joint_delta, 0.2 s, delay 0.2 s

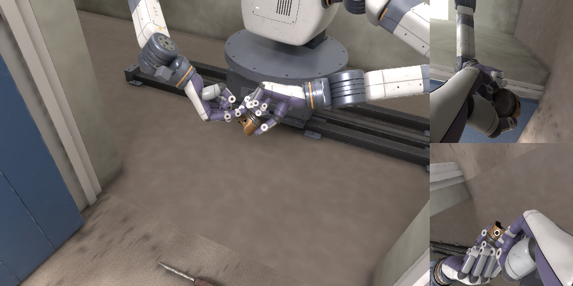R joints 95 10 -112 69 -22 56 -107, 517 152 338, -61 79 -6, 26 13 -96, 0, tips 22 44 80, 16 56 127, 6 44 75, -10 41 67, -22 39 60. L joints 41 71 -53 118 -59 25 88, 515 175 307, 64 -35 -68, 9 92 -39, 22, tips 19 -15 124, 16 -72 124, 5 -32 74, -10 -43 56, -22 -42 51. Torso joints 12. Base. Camera 1010 461 746, -58 -46 -67, -62 78 1

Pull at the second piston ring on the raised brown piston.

R484492517499516510493500t500500500i502486496m500500500r500500500l500500501 L518490482492469498532485t501453483i505540483m500497506r500500500l500500500 B500500500
